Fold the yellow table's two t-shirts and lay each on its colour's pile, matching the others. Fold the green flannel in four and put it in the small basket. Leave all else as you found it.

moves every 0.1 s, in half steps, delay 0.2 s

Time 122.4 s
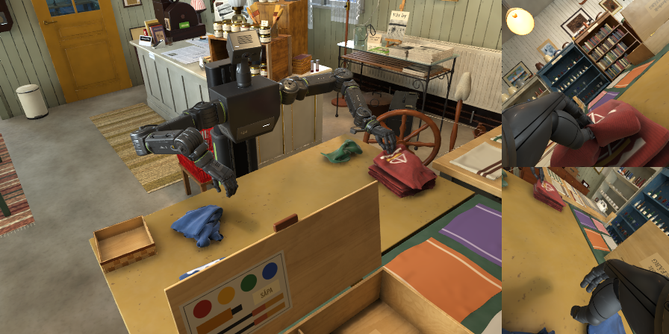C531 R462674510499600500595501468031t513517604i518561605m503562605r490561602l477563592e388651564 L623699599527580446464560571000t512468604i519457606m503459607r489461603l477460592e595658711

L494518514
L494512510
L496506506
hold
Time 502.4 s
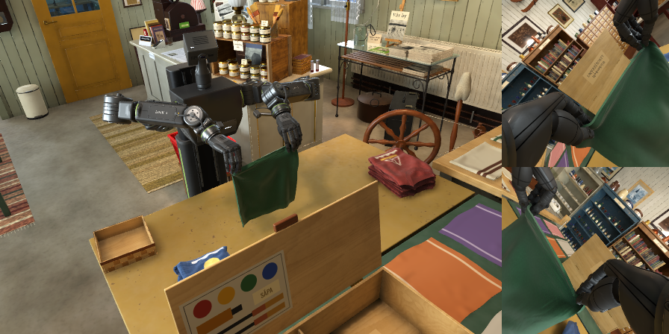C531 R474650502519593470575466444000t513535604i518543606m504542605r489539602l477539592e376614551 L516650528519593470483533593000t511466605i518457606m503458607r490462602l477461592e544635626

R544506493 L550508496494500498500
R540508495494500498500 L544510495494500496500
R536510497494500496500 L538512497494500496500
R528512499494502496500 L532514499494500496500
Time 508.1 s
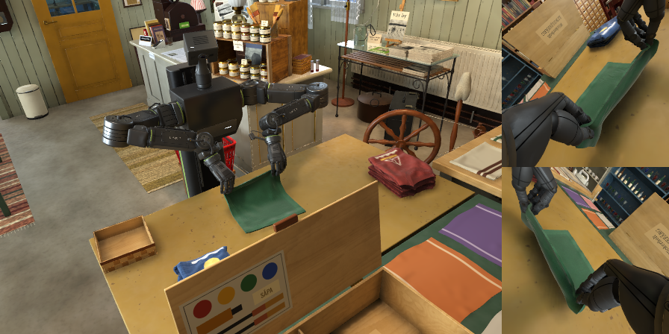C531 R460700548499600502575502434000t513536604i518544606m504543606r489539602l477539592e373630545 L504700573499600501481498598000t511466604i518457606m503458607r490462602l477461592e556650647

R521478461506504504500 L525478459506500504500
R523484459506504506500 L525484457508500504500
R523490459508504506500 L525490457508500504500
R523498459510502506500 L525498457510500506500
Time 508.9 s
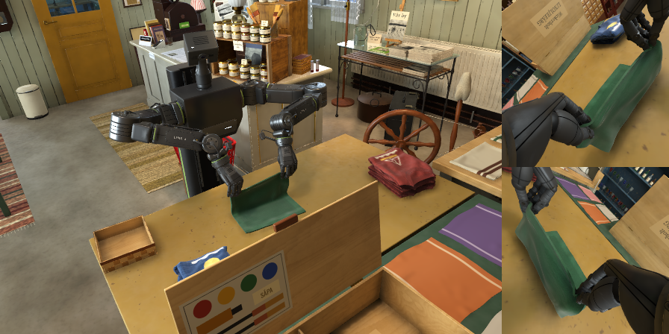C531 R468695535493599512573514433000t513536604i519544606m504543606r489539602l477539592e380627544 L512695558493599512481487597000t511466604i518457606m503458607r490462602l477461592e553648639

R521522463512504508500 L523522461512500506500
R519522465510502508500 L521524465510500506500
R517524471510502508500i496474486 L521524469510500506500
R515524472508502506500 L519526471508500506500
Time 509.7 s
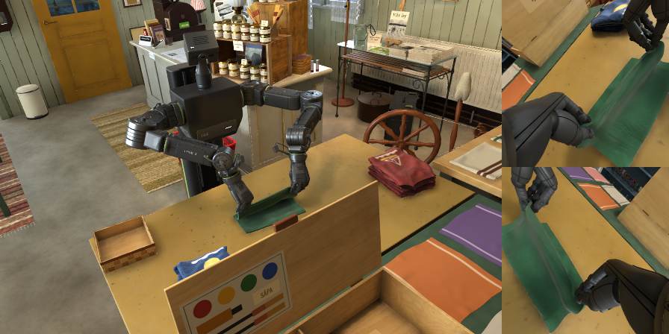C531 R474702523485595526570529434000t513536604i519544606m504543606r489539602l477539592e393633541 L520702545484595525483472595000t511466604i518457606m503458607r490462602l477461592e547652628

R509530484506502504500 L511532484506500504500
R508530486506502504500 L510532486506500504500
R506532488506500504500 L510532488506500502500e479514473
R504532488504500504500 L508532488506500502500e479510477
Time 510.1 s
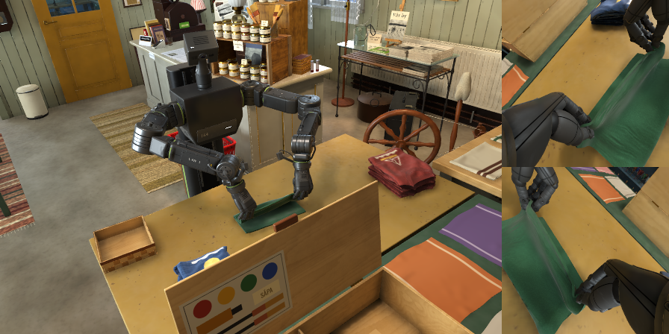C531 R476708519482593531568535436000t513536604i519544606m504543606r489539602l477539592e398637540 L522708541481593530485467593000t511466604i518457606m503458607r490462602l477461592e543655623

R504530490504500504500 L506530490506500502500e479514479
R502520494 L504520494
hold
R498502500500500502500
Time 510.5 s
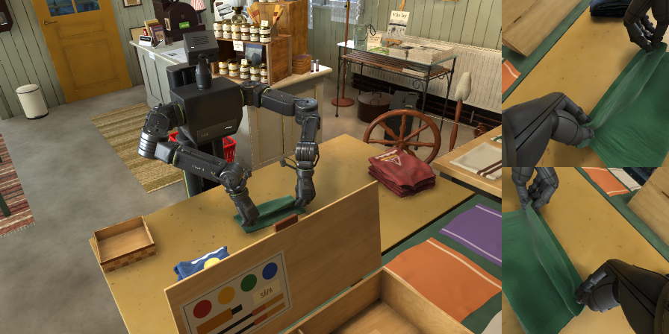C531 R478714517480592534567538437000t513536604i519544606m504543606r489539602l477539592e402642540 L523714539479592534485462592000t511466604i518457606m503458607r490462602l477461592e540657620

L500502504
hold
R498498502 L500500504
R496488508498500500500 L500492508498498500500
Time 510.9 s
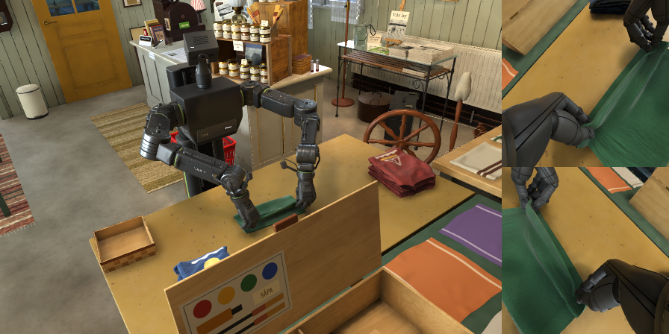C531 R478715517479591535567540437000t513536604i519544606m504543606r489539602l477539592e403643540 L524715538479591535486462591000t511466604i518457606m503458607r490462602l477461592e539658619

R492476514496500498500 L496482512496498498500
R487466520494500498500 L493476516
R483462523494500498500e478466503 L491472518494500496500
R483462525494500498500 L489472522494500496500
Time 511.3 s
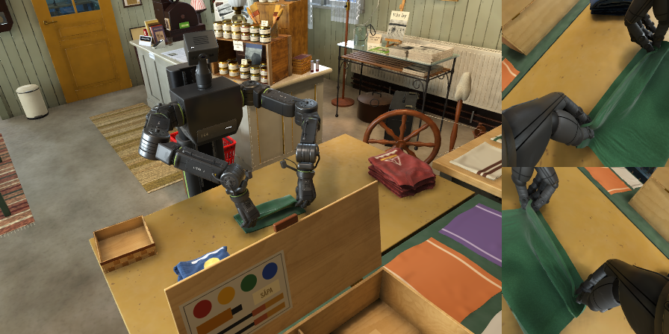C531 R478713517479592534567539437000t513536604i519544606m504543606r489539602l477539592e402641540 L523714539479592534485463592000t511466604i518457606m503458607r490462602l477461592e541658620

R481464527494500498500 L487470524494500496500
R479466533494500496500 L485472528494500496500
R477470537494500496500 L483472531492500496500
R475476539492500496500 L481472535492500496500
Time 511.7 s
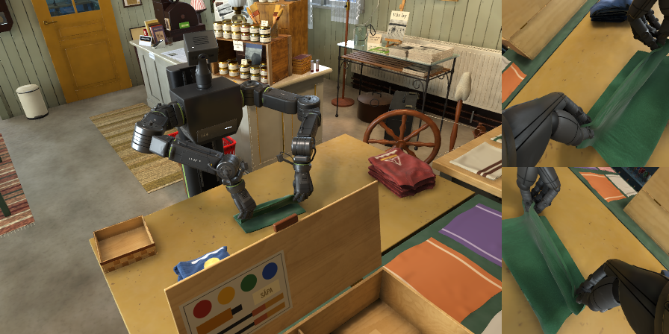C531 R475707521481593531568535436000t513536604i519544606m504543606r489539602l477539592e397635541 L522709542482593531484466593000t511466604i518457606m503458607r490462602l477461592e544655624

R473482541492500496500 L481472537492500496500
R470486545492500496500 L479476541492500496500e519484531
R470488545492502496500 L477478543492500496500e519484531
R470492545492500498500 L475480543492500496500e517484531
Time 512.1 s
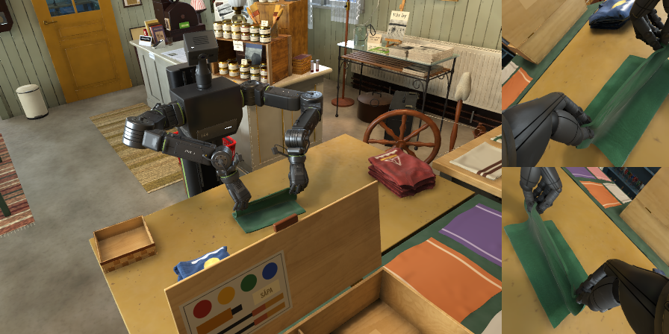C531 R472703527484595527569530434000t513536604i519544606m504543606r489539602l477539592e390631542 L519705547484595527483471594000t511466604i518457606m503458607r490462602l477461592e548653629

R470492545492500498500 L477482543492500496500
R473494543492500498500 L477484541494500496500
R473496539494500496500 L479486539494500496500
R475498537494500498500e478492505 L479490537494500496500
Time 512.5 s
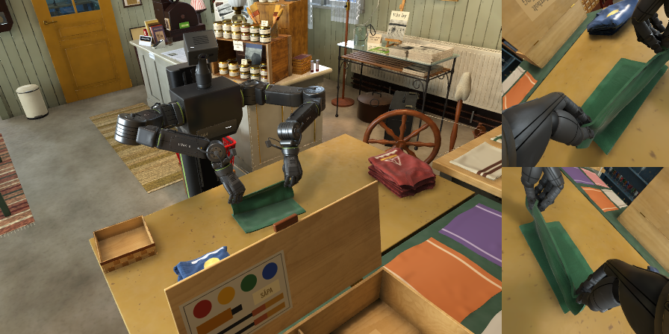C531 R467701536487597522570524433000t513536604i519544606m504543606r489539602l477539592e384629543 L514700554487597521482477596000t511466604i518457606m503458607r490462602l477461592e551649635

R477498533494500498500e482492505 L481492535
R483498523e490494504 L487494526496500498500
hold
hold
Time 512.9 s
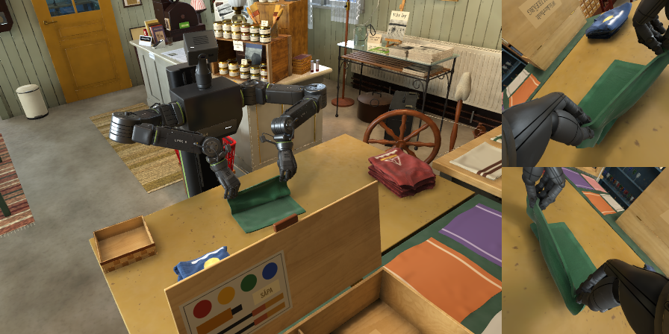C531 R463701541489598518570520432000t513536604i519544606m504543606r489539602l477539592e380627544 L511699560489598518482480596000t511466604i518457606m503458607r490462602l477461592e553648639

hold
R502500490502500502500 L506500494504500502500
R509500480504500504500 L508498488506500504500
R515500472506500504500 L513500482506500504500
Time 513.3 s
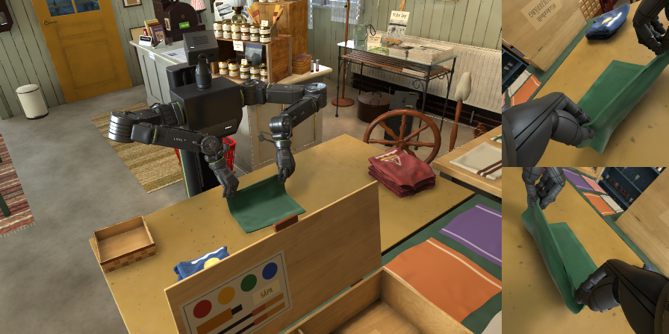C531 R462701543490598517570519432000t513536604i519544606m504543606r489539602l477539592e379627544 L510698562490598517482482597000t511466604i518457606m503458607r490462602l477461592e553648640

R517500471508500506500 L515500480506500504500
R517500469508500506500 L517502479508500504500
R517502469508500506500 L517504477508500504500
R517506467506502504500 L519510473508500504500
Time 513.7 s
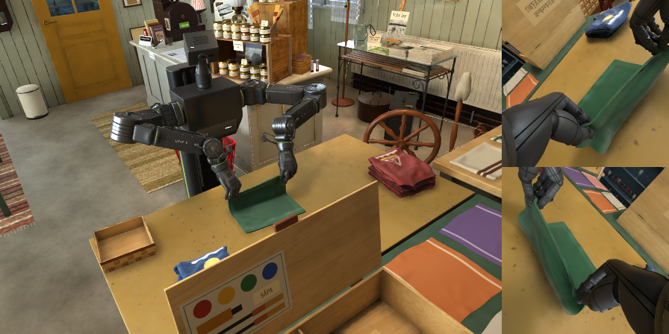C531 R465701539488597521570523433000t513536604i519544606m504543606r489539602l477539592e381628544 L511698559488597520482478596000t511466604i518457606m503458607r490462602l477461592e552648638

R519514467506500504500 L521516471508500504500
R519522465506500504500e536514493 L521526469508500504500
R519530465508500506500 L523532467508500504500
R519534465508500506500 L523536465506500504500
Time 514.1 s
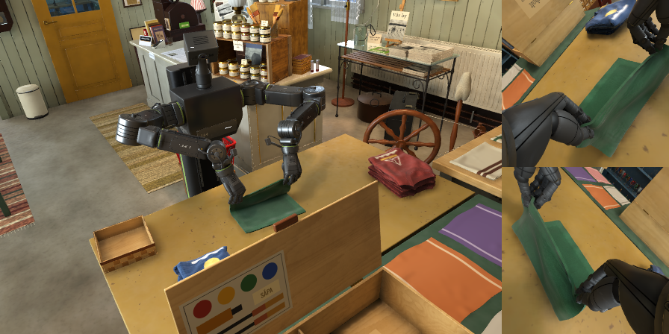C531 R468702534485595526569529434000t513536604i519544606m504543606r489539602l477539592e386629542 L514700554485595526483472594000t511466604i518457606m503458607r490462602l477461592e550650634

R519536467508500506500 L523538467506500504500
R519532467506500504500 L523536469506500504500
R519528467506500504500 L521532469506500504500
R517526467506500504500 L519528473506500504500
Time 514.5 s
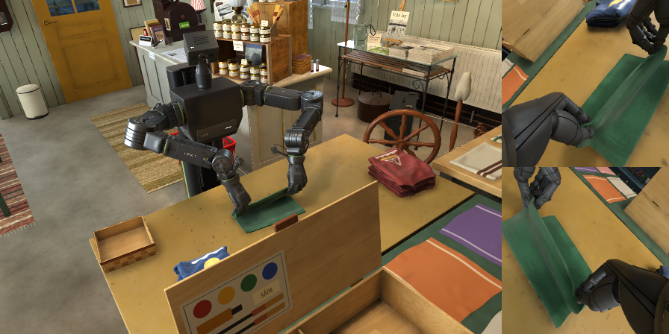C531 R472707527482593531568535436000t513536604i519544606m504543606r489539602l477539592e393633541 L518706548482594530484467593000t511466604i518457606m503458607r490462602l477461592e547653628

R517524469504502504500 L517526475506500502500
R517520471504502504500 L517524477506500502500
R515518472504500504500 L515520478504498502500
R513518474 L515520480504498502500
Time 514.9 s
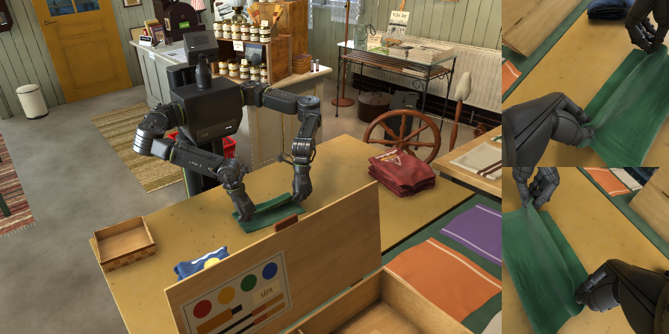C531 R475712521480592535567539437000t513536604i519544606m504543606r489539602l477539592e399639540 L521711543479592534485462592000t511466604i518457606m503458607r490462602l477461592e543656623

R513514478502500502500 L513518484
R506510486 L508512490502500500500
hold
L502502502500500500500
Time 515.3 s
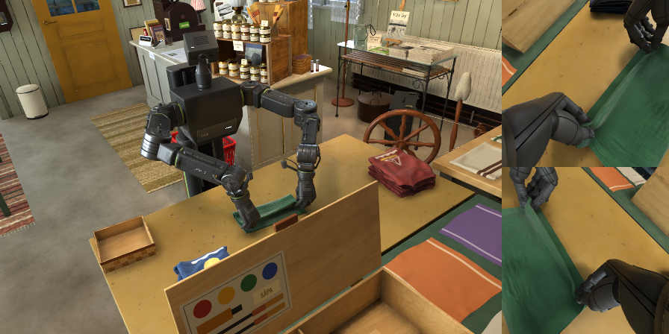C531 R478715517478590537567542438000t513536604i519544606m504543606r489539602l477539592e404643540 L524715538478590537485460590000t511466604i518457606m503458607r490462602l477461592e539659618

hold
hold
R498498500496500500500t506538474i496475486 L500500502496500498500t508461474m502515491l500499500
R498498500492500496500t504527484i497483492m500493495r500505500l499504500 L500500502492500496500t505471484i498514493m501508495r499495500l498495501e506494504
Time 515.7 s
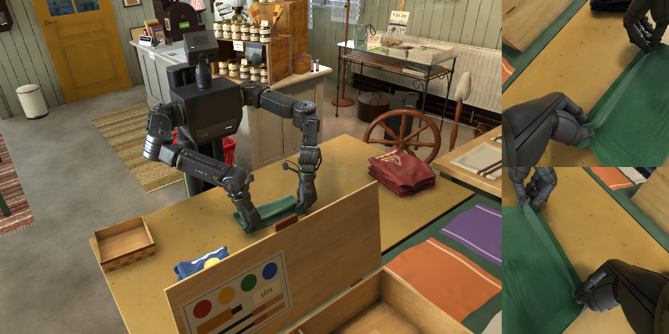C531 R479716516478590537566542438000t513536604i519544606m504543606r489539602l477539592e405644540 L524715538477590537486459590000t511466604i518457606m503458607r490462602l477461592e538659618

R498498500488500494500t501504496i499502499m500506498r499512501l498512501 L502498502488500492500t502494496i499495499m500492499r499488501l498488501
R498498502484500491500t500486500i499509499m500514499r500518500l500517500 L502498502484500489500t501512500i500485501m501486499r499482500l500481500
R498498500484500491500t500482500i499514499m501513499r500512500l500514500e490482502 L502498504484500489500t501516500i500486499m502486499r500488500l501484500
R500496502484500491500t500482501i498514499m501510500r501508499 L498500502484500491500t500518501i500490499m501489499r501492499l501491499
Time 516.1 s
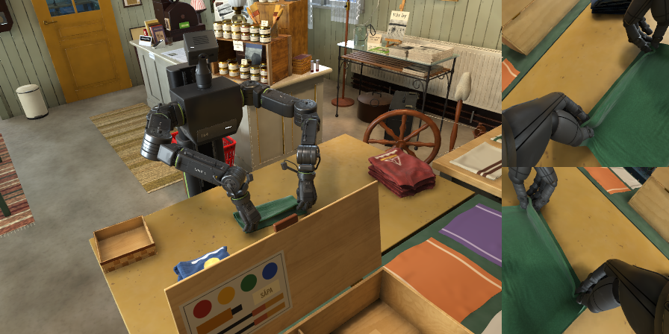C531 R479716515480592534567538437000t513536604i519545606m503546606r489544603l476544592e404643540 L524715537480592534485463592000t512465604i518454606m502455606r489457603l476455592e539658619

R500496502486500492500t500492501i499508500m500504500r501505500l501506499 L498498502486500492500t500508500i500496499m500495499r501495500l501496499
R500496502488500492500t500499500i500502500m500501500 L498498502486500494500t500502500i500499500m500499500
R500498502492500494500t500502500i501499500 Li500501500r500498500l500499500
Rm500499500
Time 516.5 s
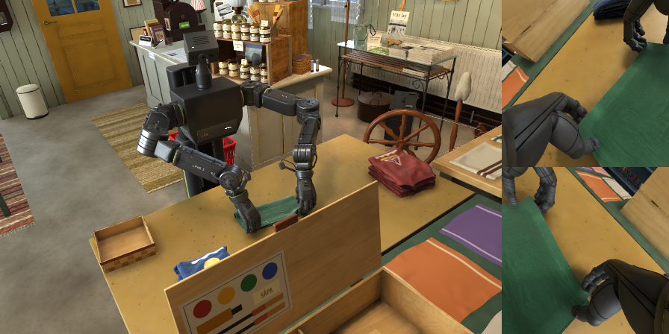C531 R479716515485596524569527433030t513518604i517560605m504560605r490558602l476559592e402640540 L525715537486596524483474595029t513481604i518440605m503441605r489442602l477439591e542658622

Ri500499500
hold
hold
R500498500494500498500 L502500500494500496500
R502500498488500494500 L504502496488500492500
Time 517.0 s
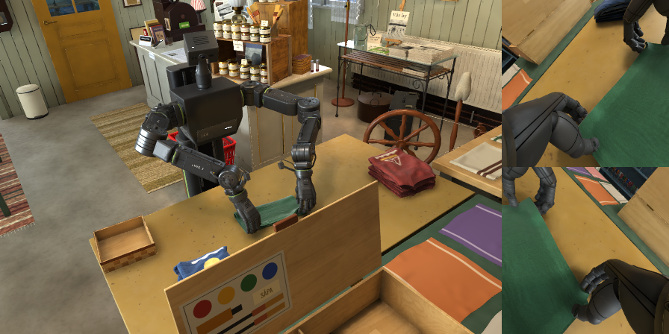C531 R479716515487597521570524433026t513520604i518559605m504559605r490559603l477561591e401639540 L525715537487597521483477596027t513481604i518441605m503441605r489441602l477439592e543658624

R504500494484500491500 L506502492484500489500
R506500492482500489500e492508498 L506502488482500489500
R506500488482500489500e492518496 L506500486482500489500
R509500484482500487500e494520496 L509500482482500489500
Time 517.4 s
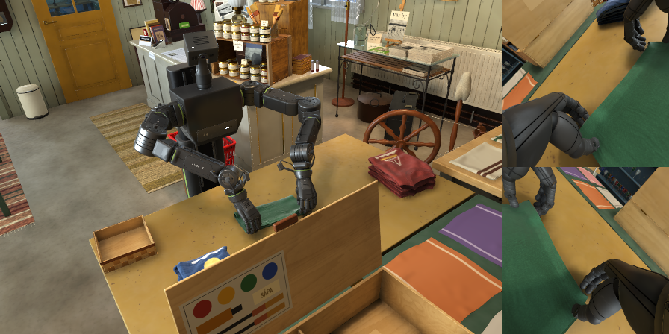C531 R480716513491599515571517431026t513520604i518559605m504559605r490559603l477561591e400638540 L526716536491599514482484597027t513481604i518441605m503441605r489441602l477439592e544658625

R513498478482500487500 L513498478482500489500
R517496473482500489500 L519496473482500489500
R517492475482500489500 L517492475482500489500
R513488478486500492500 L513488478486500492500
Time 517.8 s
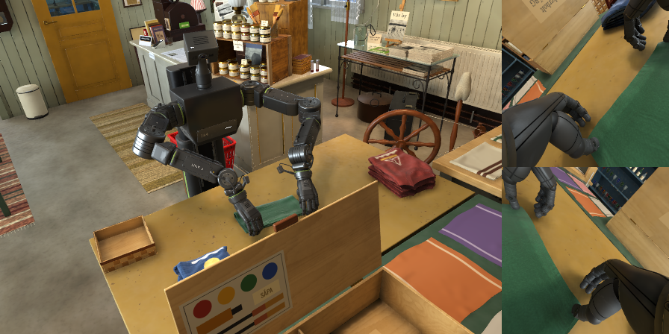C531 R482716510497600505571506430026t513520604i518559605m504559605r490559603l477561591e398641540 L528716532497600505481494598027t513481604i518441605m503441605r489441602l477439592e545659625

R506476488490500494500 L506474488490500494500
R502460498 L502458496e500478496
R500446504 L500444502
R498440504 L498440506
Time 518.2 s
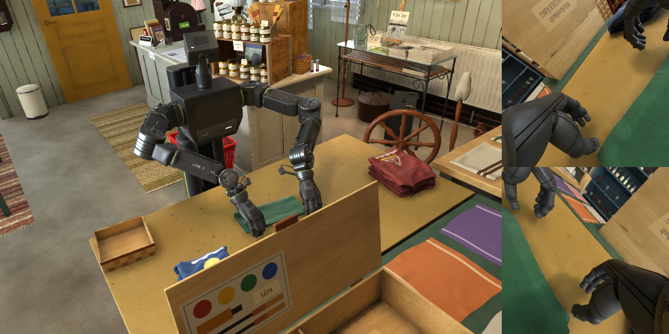C531 R484713506502600496571496430026t513520604i518559605m504559605r490559603l477561591e399641540 L530713527502600496481504598027t513481604i518441605m503441605r489441602l477439592e544659625

R498450506500494500500 L498450506500506500500
R498460506500488500500 L498464506500514500500
R498472508500480502500 L498478506502522500500
R498478510502474502500 L498484508502528500500
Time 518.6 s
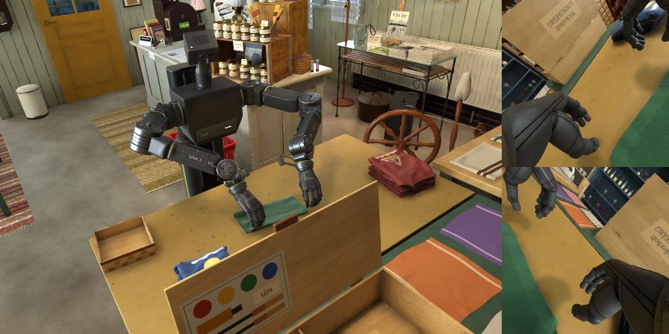C531 R484704506503600495573495431026t513520604i518559605m504559605r490559603l477561591e396637540 L530704528503600495483505598027t513481604i518441605m503441605r489441602l477439592e545654626

R497482516502468502500 L498486512502532500500
R497484520502468502500 L498486514502534500500
R497484524500468500500e486498502 L497488518502534500500
R495486528500468500500 L497490520500534500500
